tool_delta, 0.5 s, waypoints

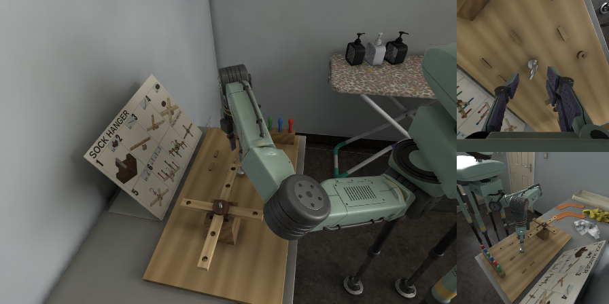R -20 621 644, 0 100 0, 63 0 -78, 50. Base. Camera 757, -6 70 72, 100 9 0

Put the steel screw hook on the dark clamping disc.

R500501588500500500490
